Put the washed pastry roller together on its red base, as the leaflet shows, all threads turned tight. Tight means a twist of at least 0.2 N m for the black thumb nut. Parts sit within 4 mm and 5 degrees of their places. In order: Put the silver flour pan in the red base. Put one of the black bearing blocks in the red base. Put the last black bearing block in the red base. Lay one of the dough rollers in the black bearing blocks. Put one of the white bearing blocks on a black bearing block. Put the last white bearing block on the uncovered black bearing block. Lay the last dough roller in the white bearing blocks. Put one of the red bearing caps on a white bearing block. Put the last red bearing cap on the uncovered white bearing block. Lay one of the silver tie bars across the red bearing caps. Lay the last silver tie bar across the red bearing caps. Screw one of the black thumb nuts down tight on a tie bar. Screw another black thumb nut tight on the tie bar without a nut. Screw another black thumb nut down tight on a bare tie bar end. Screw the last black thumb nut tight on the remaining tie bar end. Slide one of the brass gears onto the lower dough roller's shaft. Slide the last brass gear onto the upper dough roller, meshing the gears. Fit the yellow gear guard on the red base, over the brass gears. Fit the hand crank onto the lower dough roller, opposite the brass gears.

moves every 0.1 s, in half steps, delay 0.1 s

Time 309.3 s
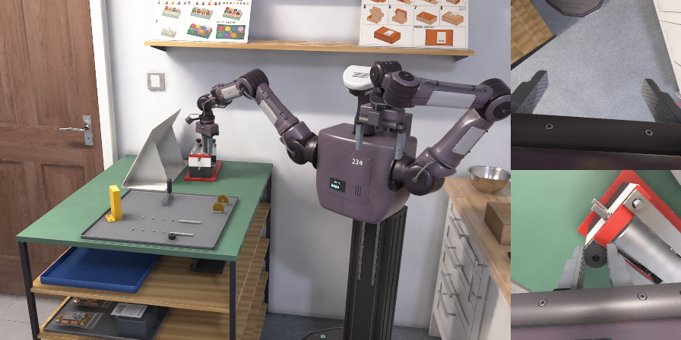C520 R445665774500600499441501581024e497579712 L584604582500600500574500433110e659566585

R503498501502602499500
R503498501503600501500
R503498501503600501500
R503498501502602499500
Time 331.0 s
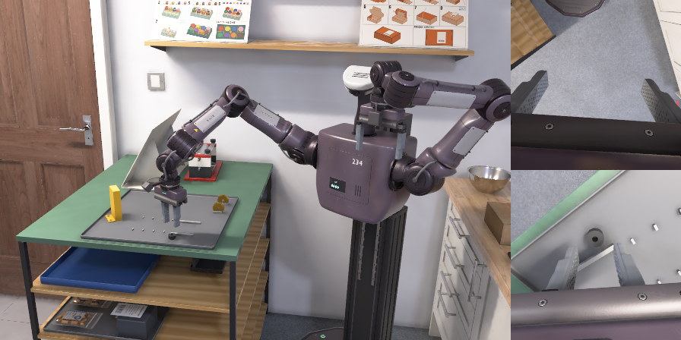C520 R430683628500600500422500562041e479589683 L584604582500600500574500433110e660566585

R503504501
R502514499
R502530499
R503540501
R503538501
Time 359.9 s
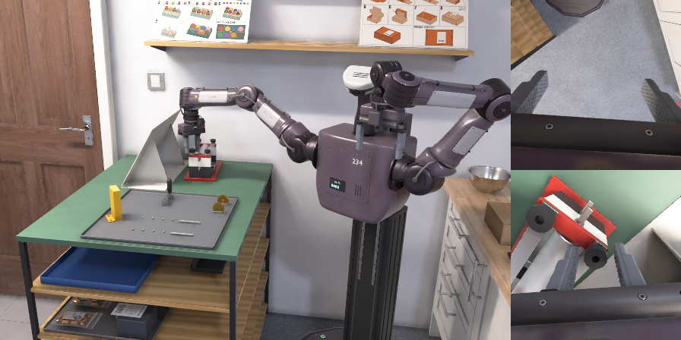C520 R428665774500600500432500427042e492594725 L584604582500600500574500433110e659566585

R504498499500400500500
R504498501501400502500
R503496501501400502500
R502496499500400500500
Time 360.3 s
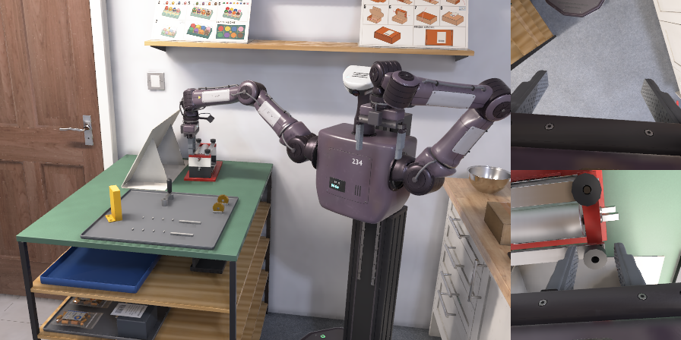C520 R428666774500600500504500400042e495590724 L584604582500600500574500433110e659566585

R502498499500400500500
R503500501501400502500
R504498501501400502500
R504496499500398500500
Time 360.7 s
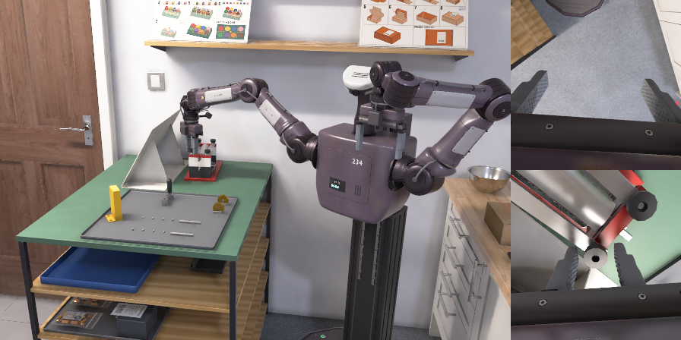C520 R428666774500600500573500432042e496586722 L584604582500600500574500433110e659566585

R504498499500398500500
R503498501500400500500
R503498501501400502500
R503498501501400502500
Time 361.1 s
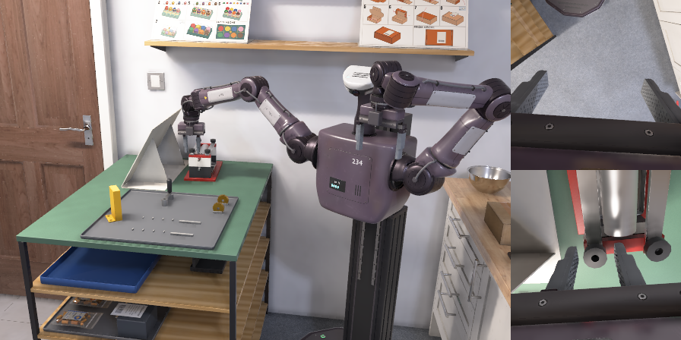C520 R428666774500600500600500504042e496585720 L584604582500600500574500433110e659566585

R503496501500400500500
R502498499500422500500
R502498499498464501500
hold
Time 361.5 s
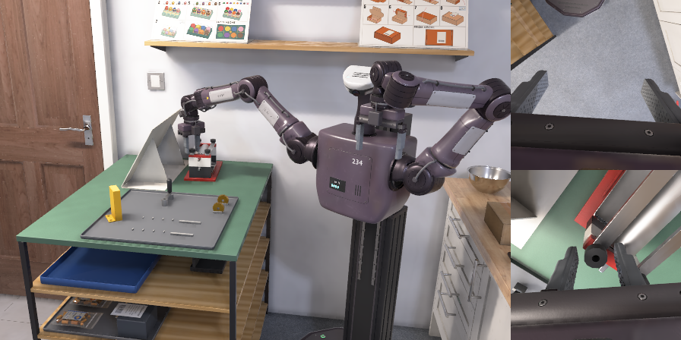C520 R428666774500600500571500570042e495585719 L584604582500600500574500433110e659566585

hold
R504498499500502500460
R504498499500502500460
R502498499501500502460
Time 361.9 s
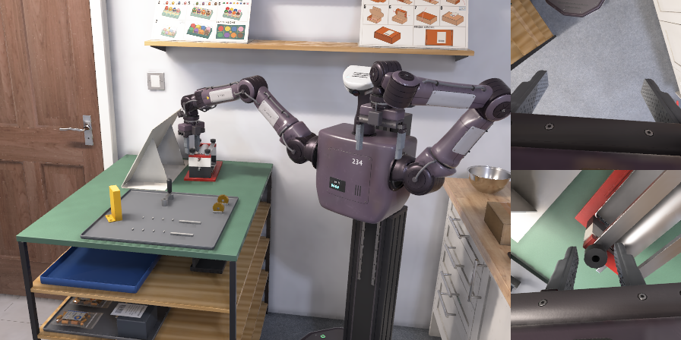C520 R428665774500600500571500571042e495585719 L584604582500600500574500433110e659566585

hold
R504498501500500500463
hold
hold
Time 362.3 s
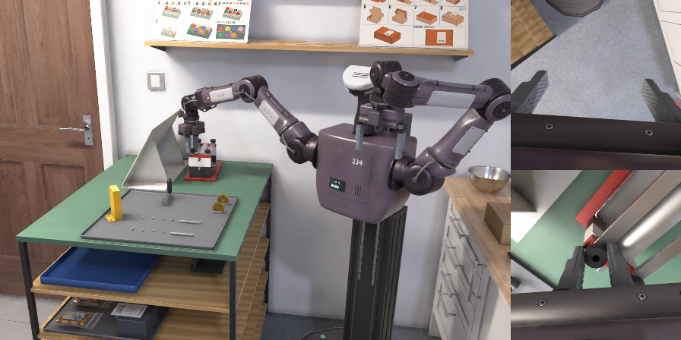C520 R428665774500600500571500571025e496585719 L584604582500600500574500433110e659566585

hold
R502498499500524500500
R502498499500566500500
R502498499500592500500
R503498501500600500500
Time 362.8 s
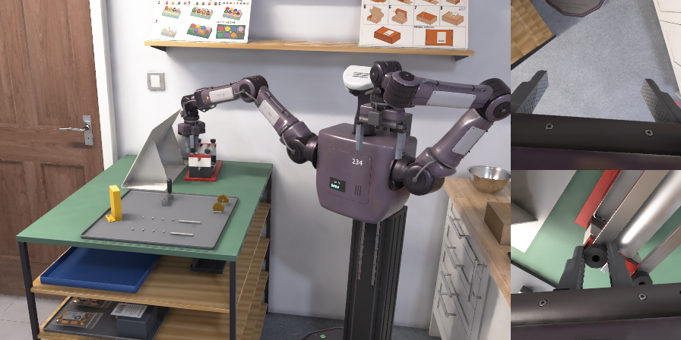C520 R428666774500600500585500552025e496585719 L584604582500600500574500433110e659566585

R503498501500602500500
R504498501500602500500
R504498499500602500500e499504504
R504498499500602500500
